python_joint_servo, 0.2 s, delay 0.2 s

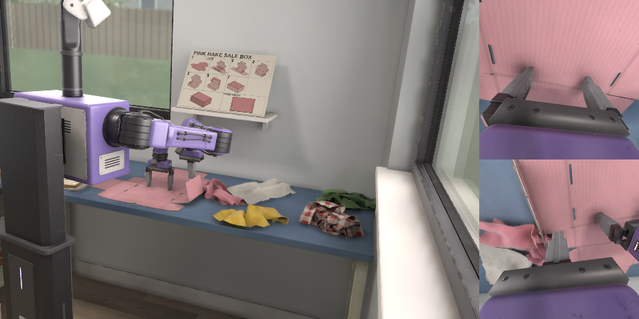R joints 79 33 93 87 -71 -101 77, 556 -126 93, 7 1 -100, -15 99 0, 0. L joints 73 15 88 72 -75 -95 97, 540 32 15, 0 0 -100, -19 98 0, 94. Torso joints 758. Base. Camera -895 -1071 629, 87 43 -25, 46 -89 7
right.servo_j([1.373, 0.581, 1.628, 1.521, -1.241, -1.762, 1.336])
right.gripper.move(0.000)
left.servo_j([1.279, 0.268, 1.543, 1.254, -1.309, -1.660, 1.701])
left.gripper.move(0.094)
torso.move(0.758)
base.move(0.000, 0.000, 0.000)

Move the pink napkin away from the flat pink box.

right.servo_j([1.335, 0.647, 1.650, 1.526, -1.266, -1.750, 1.269])
right.gripper.move(0.021)
left.servo_j([1.258, 0.253, 1.537, 1.222, -1.326, -1.639, 1.677])
torso.move(0.756)
